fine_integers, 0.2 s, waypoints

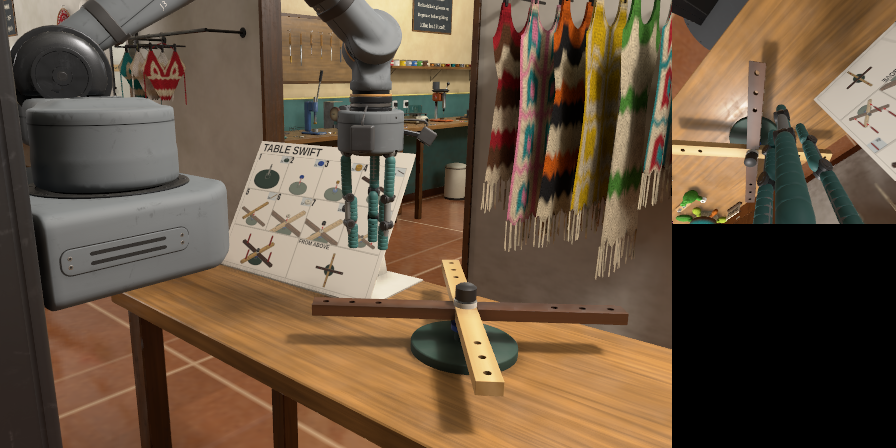R 483 22 159, 0 0 -100, 0 100 0, 38. Base. Camera -197 -560 400, 70 67 -24, 69 -72 -1
48308,2158,15894,-43,-31414,-15,3823,0,0,0

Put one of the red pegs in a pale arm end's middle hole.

46760,7461,16039,1603,-31374,-72,3825,0,0,0
